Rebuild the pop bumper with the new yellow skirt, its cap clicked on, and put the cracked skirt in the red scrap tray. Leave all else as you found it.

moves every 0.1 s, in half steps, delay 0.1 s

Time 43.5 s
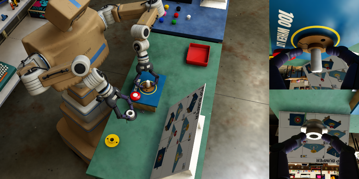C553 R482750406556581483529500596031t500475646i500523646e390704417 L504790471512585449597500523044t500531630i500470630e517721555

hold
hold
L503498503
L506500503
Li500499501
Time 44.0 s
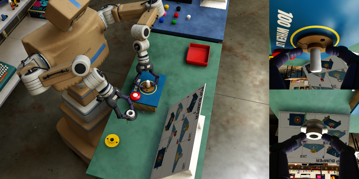C553 R482750406556581483529500596031t500475646i500523646e390704417 L505790471512585449597500523044t500530630i500470630e517721555

hold
Lt500501500
hold
Lt500494500i500505500
hold
Li500505500
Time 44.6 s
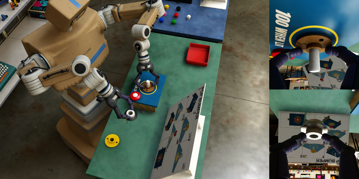C553 R482750406556581483529500596031t500475646i500523646e390704417 L505790471512585449597500523040t500527630i500471630e517721555

Lt500497500i500505500
Li500505500
Lt500498500i500505500
Lt500503500i500505500
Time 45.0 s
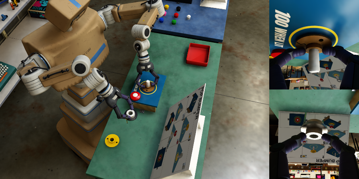C553 R482750406556581483529500596031t500475646i500523646e390704417 L505790471512585449597500523030t500523630i500477630e517721555

Lt500500499i500504499
Rt500512496 Lt500493496i500512494
L500498503t500487494i500519489
L500494503t500488494i500520489
L500484503t500487494i500522489
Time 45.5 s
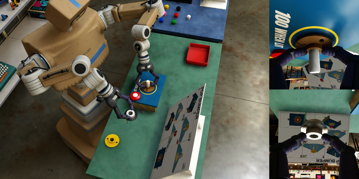C553 R482750406556581483529500596031t500475646i500523646e390704417 L505790471513585449597500523026t500522629i500479629e517722555

L499472501t500487494
L499456501
L499444501
L500438503t500490495i500517492e487464507
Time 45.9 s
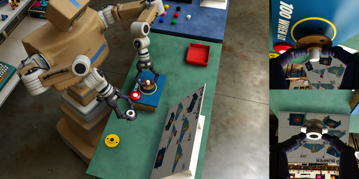C553 R482750406556581483529500596031t500475646i500523646e390704417 L505782471513585449597500523026t500522629i500479630e516717556

L503436506i500518491
L522446523500492500500t500488494i500520489
L544458541500484500500t500489495i500519491
L563480556500480500500t500493496i500513494
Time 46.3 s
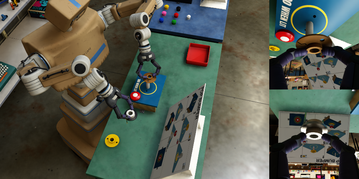C553 R482750406556581483529500596031t500475646i500523646e390704417 L509772474515585449596500527026t500522629i500480630e514712559

L571498565500476500500t500495497i500510496e511506558
L575506569500474500500e505502561
L575506569500476500500e504504557
L578508569500476500500i500509496e505514553
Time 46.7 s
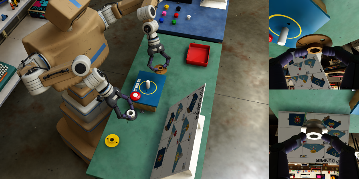C553 R482750406556581483529500596031t500475646i500523646e390704417 L525772488523585452590500543026t500523629i500480630e516712572

L577508568501474499500
L578508569501474499500
L578506569501474499500t500493497i500510496
L575512569500474500500i500509496
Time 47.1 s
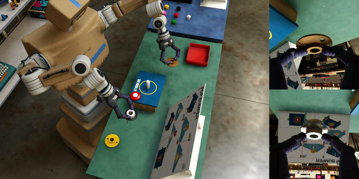C553 R482750406556581483529500596031t500475646i500523646e390704417 L542774502531585457581500559026t500523629i500480630e517716584

L574516568500474500500
L575518566500474497500
L574520565500474497500i500510496e499516523
L573524563501474499500t500491496i500513494
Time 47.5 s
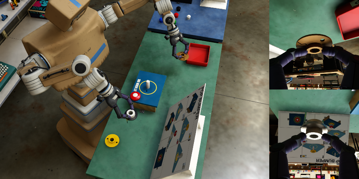C553 R482750406556581483529500596031t500475646i500523646e390704417 L561779519539585465567500575026t500523629i500480630e517722594

L573526563501474499500t500490495i500515493
L571530565500476497500t500488495i500517492
L569530562499476499500t500487494i500519490
L566528559500478500500t500486493i500521489
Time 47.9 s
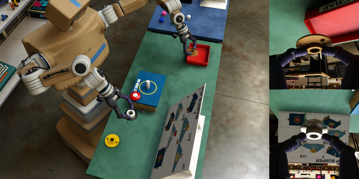C553 R482750406556581483529500596031t500475646i500523646e390704417 L576785531544585472554500584026t500522630i500480630e517725597

L556520549500480497500i500521488
L540514537500484497500t500485492i500523488
L522508521501492499500
L510502510501496499500t500486493i500521490
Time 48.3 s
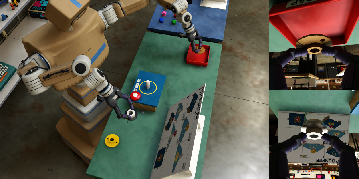C553 R482750406556581483529500596031t500475646i500523646e390704417 L587790541547585477543500590026t500522630i500480630e517729597

Lt500490495i500515493
Ri500484496 Lt500493497i500511496
hold
hold
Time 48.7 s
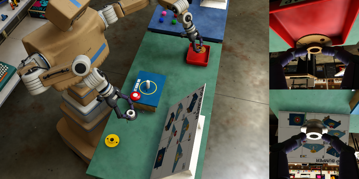C553 R482750406556581483529500596031t500476645i500524646e390704417 L588791542548585478542500591026t500522630i500480630e518729597

Li500511495
L496498498
L493508496
L492522494
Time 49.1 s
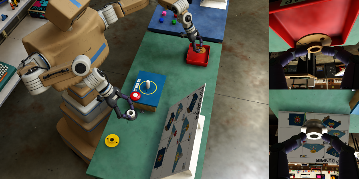C553 R482750406556581483529500596031t500476645i500524647e390704417 L588791542548585478542500591026t500522630i500480630e518729597

L494542497
L497556500
L496546501
L496530501t500491496i500512495
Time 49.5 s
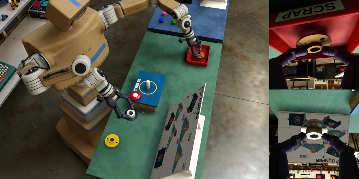C553 R482750406556581483529500596031t500476645i500524647e390704417 L587802541548585479542499591026t500522630i500480630e518734597

L494510500t500492496i500511495
L494502500
L497502500t500490495i500514493
Lt500489495i500517492
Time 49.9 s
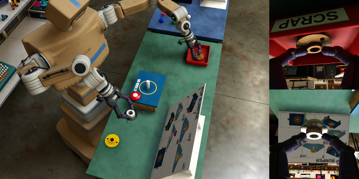C553 R482750406556581483529500596031t500476645i500524647e390704417 L587804541548585478542499591026t500522630i500480631e518735597

Lt500487494i500519490
Lt500490496i500516493
Lt500497499i500506498
L497500500t500501500i500499500
L497498500t500503500i500497500
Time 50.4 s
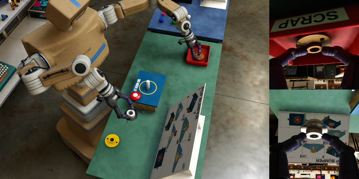C553 R482750406556581483529500596031t500476645i500524647e390704417 L587804541548585478542499591026t500522629i500480631e518735597

L497494500t500505500i500495500
L497482500t500510502i500490500
L494466500t500507501i500492500
L492444497500502500500t500503500i500495500
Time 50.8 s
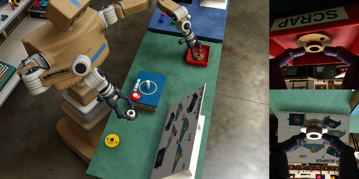C553 R482750406556581483529500596031t500476645i500524647e390704417 L587803541548585478542500591038t500528630i500474631e518734597

L486426491500506500500
L471434472500518500500e496468493
L453456456500528500500
L445470447500534500500i500501500
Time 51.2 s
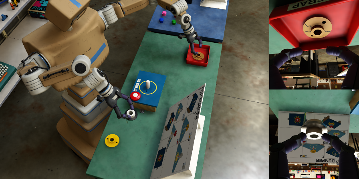C553 R482750406556581483529500596031t500476645i500524647e390704417 L584791538547585475547500588046t500531630i500469631e517729597

L444480446500536500500
L445482444500538500500
L444482443500538500500
L441482443499538501500
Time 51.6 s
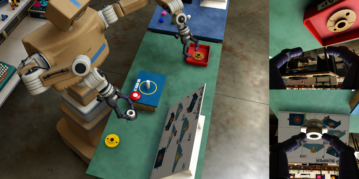C553 R482750406556581483529500596031t500476645i500524647e390704417 L573786526539585464568499573045t500531630i500470631e517727597

L443482444499536501500
L443482444500536500500
L445482444500536500500e504484472
L444482443499538501500e504484469
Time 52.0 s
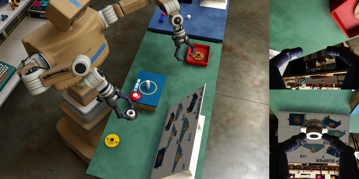C553 R482750406556581483529500596031t500476645i500524647e390704417 L561783514528585455585499552045t500531630i500470631e518726594

L445482444499536501500e504486466
L445482444500536500500
L444480443500538500500
L444482443499536501500
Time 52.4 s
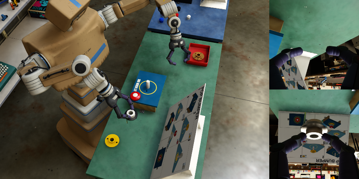C553 R482750406556581483529500596031t500476645i500524647e390704417 L550780501515585449596500527045t500531630i500470631e518722587

L444482443499536501500
L444482443499536499500
L443482441499536499500
L439480437500536500500
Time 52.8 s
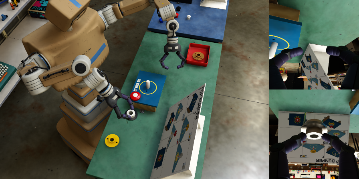C553 R482750406556581483529500596031t500476645i500524647e390704417 L536776487499585447600499497045t500531630i500470631e519719575

L433480431500536500500
L428478428499536501500e483476423
L426478427499536501500
L433478431499532499500
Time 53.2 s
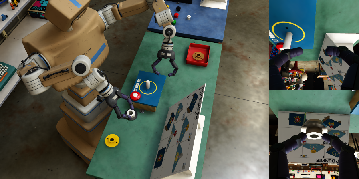C553 R482750406556581483529500596031t500476645i500524647e390704417 L524773474486585448596500474045t500531630i500470631e517715564

L440482438499530499500
L455486454500522500500
L473490474499512501500
L485494490
